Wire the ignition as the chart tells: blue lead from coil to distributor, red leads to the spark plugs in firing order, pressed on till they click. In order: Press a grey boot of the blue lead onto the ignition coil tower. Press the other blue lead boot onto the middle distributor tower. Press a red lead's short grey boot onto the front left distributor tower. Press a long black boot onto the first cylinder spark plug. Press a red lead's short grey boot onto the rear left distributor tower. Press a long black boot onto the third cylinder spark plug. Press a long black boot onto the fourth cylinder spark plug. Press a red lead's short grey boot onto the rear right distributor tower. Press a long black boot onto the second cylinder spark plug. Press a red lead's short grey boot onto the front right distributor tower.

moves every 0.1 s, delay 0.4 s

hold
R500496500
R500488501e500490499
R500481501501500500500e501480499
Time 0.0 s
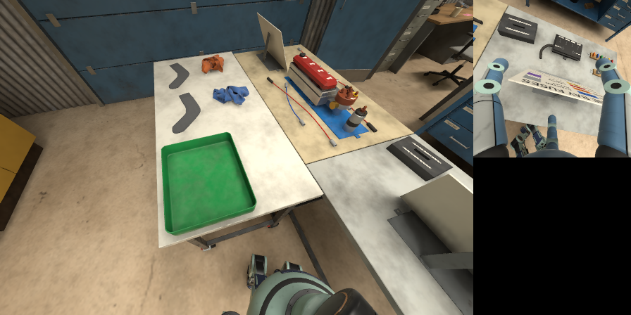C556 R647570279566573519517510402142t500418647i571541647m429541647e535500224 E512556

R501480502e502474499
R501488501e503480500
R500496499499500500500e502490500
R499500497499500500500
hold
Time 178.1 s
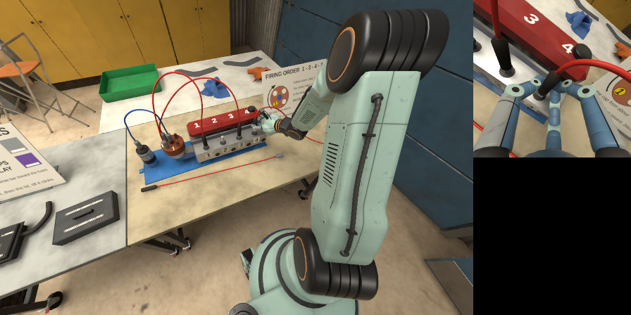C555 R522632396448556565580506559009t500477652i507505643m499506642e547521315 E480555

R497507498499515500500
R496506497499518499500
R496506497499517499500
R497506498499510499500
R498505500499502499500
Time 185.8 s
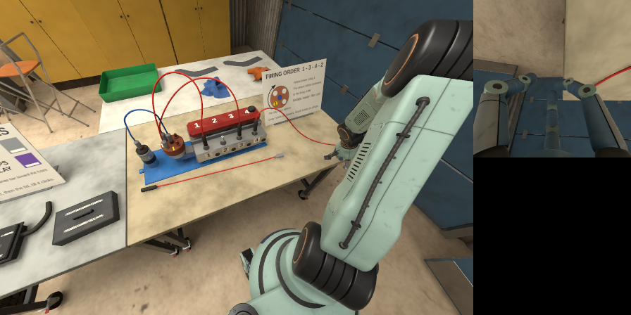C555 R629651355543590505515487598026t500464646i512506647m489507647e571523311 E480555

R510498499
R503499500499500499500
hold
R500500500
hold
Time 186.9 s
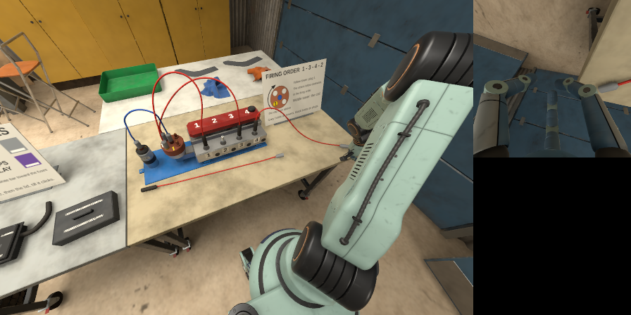C555 R641648353550586496509499600026t500464646i512506647m489507647e576526312 E480555

B550474501
R500500500 B547475501
B541478501
B529484501
B517491500
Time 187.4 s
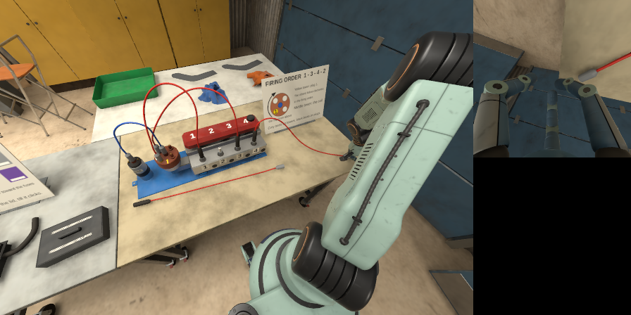C555 R641649352550586495509500600026t500464646i512506647m489507647e575527312 E480555

hold
hold
hold
hold
hold
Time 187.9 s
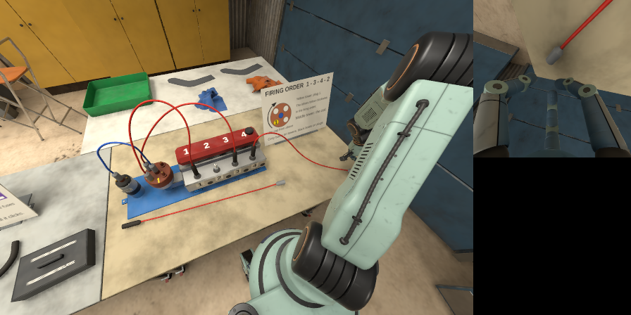C555 R641649352550586495509500600026t500464646i512506647m489507647e575527311 E480555

hold
hold
R498511502500503500500
R496523505500506500500
R494529506500507499500
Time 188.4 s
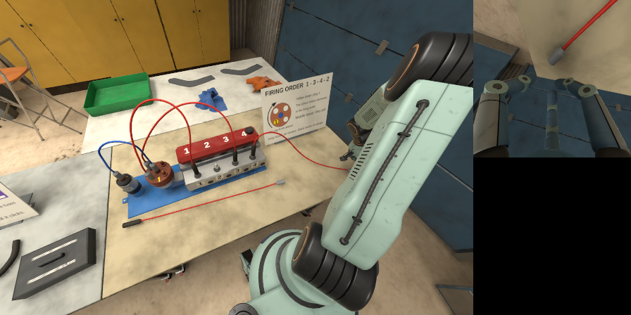C555 R641648352550586495509500600026t500464646i512506647m489507647e575527312 E480555

R494528504500507499500
R496523501
R499518499
R500512499500501500500
R500508499
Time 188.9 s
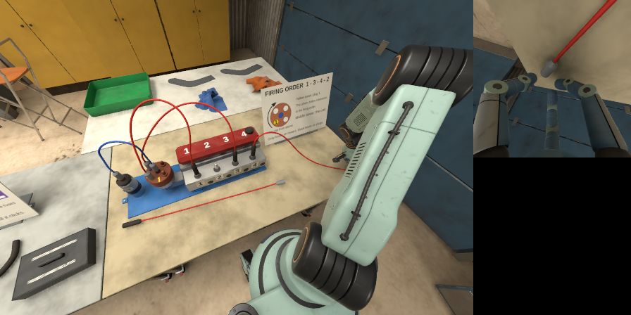C555 R639660354550586490519500598026t500464646i512506647m489507647e577535319 E480555

R500504500
Ri501501501
Ri503502502
Ri506503503
Rt500510500i503501502m509494496
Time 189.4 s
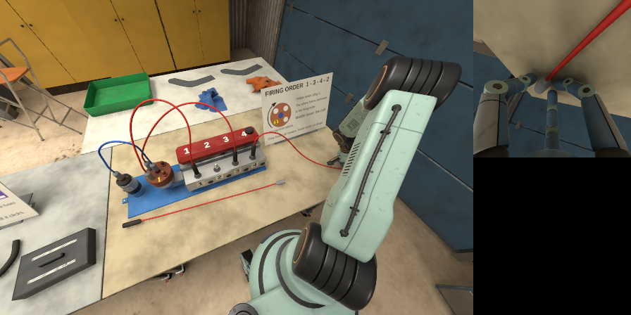C555 R638666354550586489521500598024t500464646i510506646m489507647e579539322 E480555

Rt500513502i501500501m513492491
Rt500521496i496497500m512493492
Rt500523493i484490489m510494492
Rt500526490m513489488
Rt500525490m513485488
Rt500525489m512484487
Ri486489489
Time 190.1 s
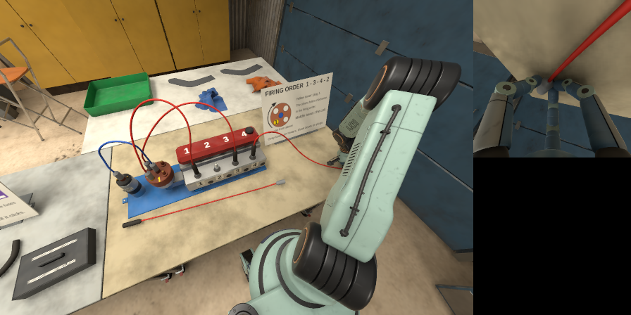C555 R638666354550586489521500598012t500475647i508506646m497506643e579539322 E480555

hold
hold
R500489500
R499476500500498501500
R496466498500495503500
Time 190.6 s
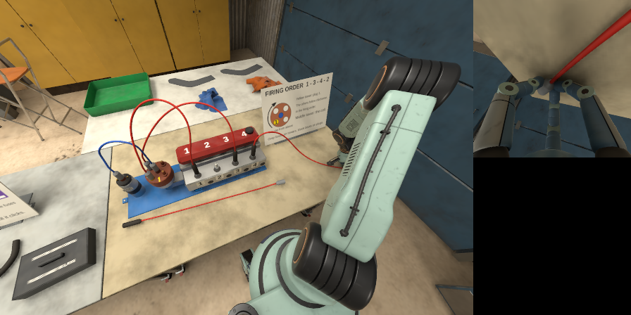C555 R638666354550586489521501598011t500477648i508507646m496507643e579539322 E480555

R491461495499492505500
R486462493498489507500
R483467492497486509500
R481468492498484510500
R479469493498484510500
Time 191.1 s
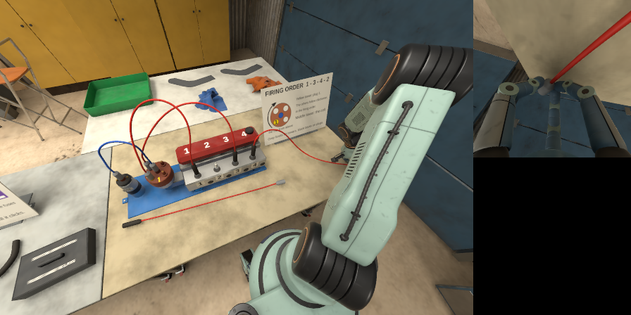C555 R636652353547588492513501599012t500478647i508508646m497508643e575528315 E480555

R477468494498484510500
R476468496499484510500
R473467498500483510500
R472468499500484510500
R470467503500484511500
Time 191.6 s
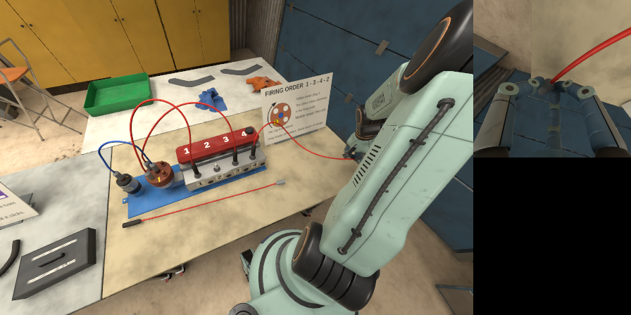C555 R625634349533594501484504599012t500478647i508508646m496508643e566514299 E480555

R467467507501484511500
R464465512502485512500
R463466515501486512500
R461467518501486512500
R461469519501487512500
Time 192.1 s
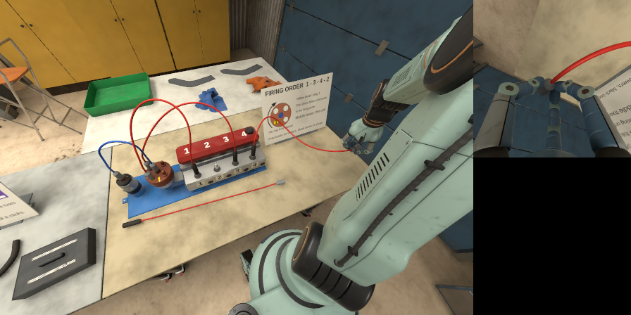C555 R609616350515598510454498589012t500478647i508508646m496508643e557506286 E480555

R461470520501488512500
R461471521501489511500
R460472523501490511500
R460473523500490512500
R460475523500490512500
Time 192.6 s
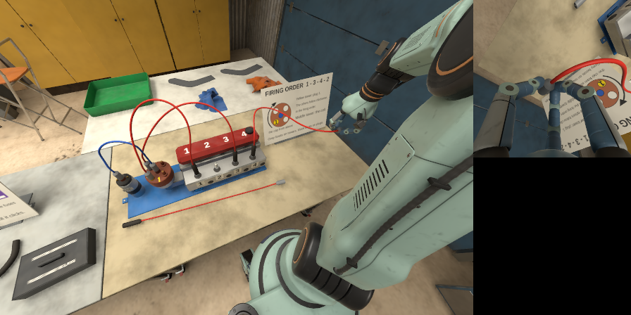C555 R588598360491599513436484575012t500478647i508508646m496508643e552504282 E480555

R459476524500491511500
R457478524500491511500
R457480524499491511500
R457482523498492511500
R455484523498492512500
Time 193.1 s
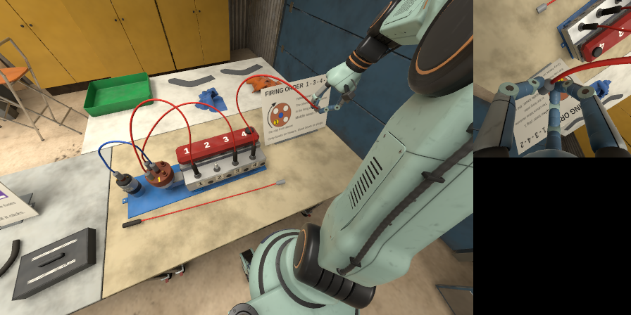C555 R565583373470595510428471562012t500478647i508508646m496508643e551506287 E480555

R454488522497492512500
R452492522496493511500
R451497520495493510500
R450502519494493511500
R450507517493495510500
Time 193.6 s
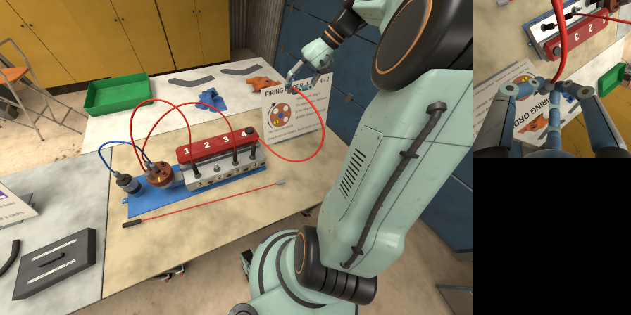C555 R540573385451587501426458552012t500478647i508508646m496508643e551512300 E480555

R450511514492496509500
R450514511491495509500
R451518510491495509500
R451522508490496508500
R451524505490497508500
